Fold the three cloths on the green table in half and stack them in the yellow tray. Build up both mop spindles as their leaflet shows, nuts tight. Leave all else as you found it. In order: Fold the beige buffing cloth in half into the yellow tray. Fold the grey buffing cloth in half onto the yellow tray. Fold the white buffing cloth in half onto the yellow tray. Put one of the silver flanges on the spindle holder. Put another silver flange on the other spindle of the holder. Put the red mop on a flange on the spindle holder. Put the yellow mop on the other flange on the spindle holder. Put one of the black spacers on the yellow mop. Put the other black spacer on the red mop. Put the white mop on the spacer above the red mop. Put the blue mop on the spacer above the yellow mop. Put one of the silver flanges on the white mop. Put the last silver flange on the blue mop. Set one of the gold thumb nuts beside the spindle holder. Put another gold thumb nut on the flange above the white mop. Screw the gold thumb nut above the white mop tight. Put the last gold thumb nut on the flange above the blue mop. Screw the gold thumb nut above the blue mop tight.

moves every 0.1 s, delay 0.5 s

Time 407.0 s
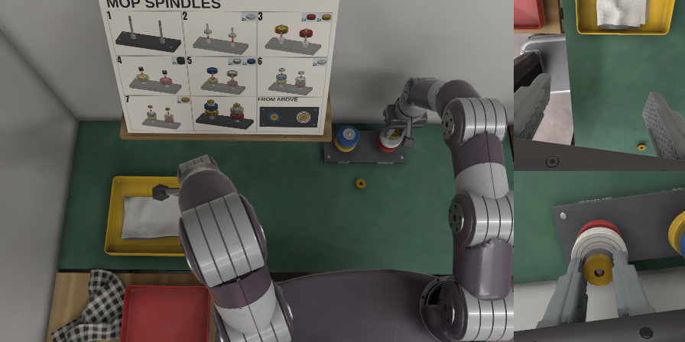C571 R590796377500600500400500504028e592685332 L474747311500600500519500598093e489634273

R500499499500527500500
R500499499500510500500
hold
hold
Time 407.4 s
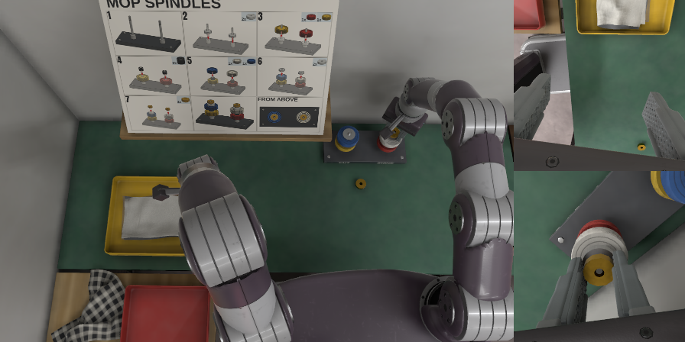C571 R590796377500600500422500563028e592685332 L474747311500600500519500598093e489634273

R500499499500500500511
hold
hold
hold
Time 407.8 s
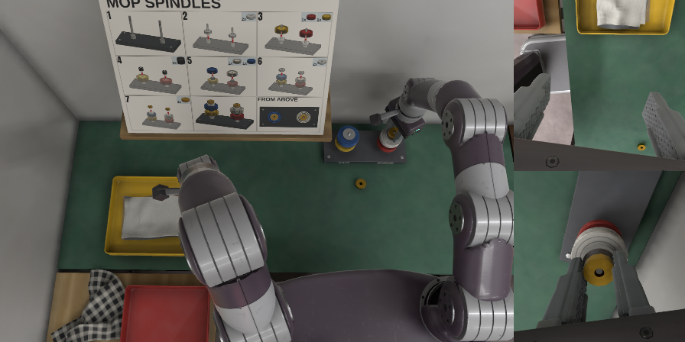C571 R590796377500600500454500589028e592685332 L474747311500600500519500598093e489634273

R500499499500496500500
R500499499500479500500
R500499499500461500500
R500499499500451500500
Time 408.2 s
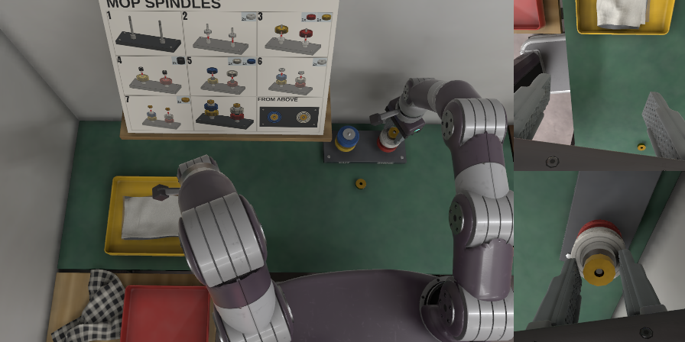C571 R590796377500600500454500589039e592685332 L474747311500600500519500598093e489634273

R500499499500448500500
R500499499500448500500
R500499500500449500500
R500499500500449500500
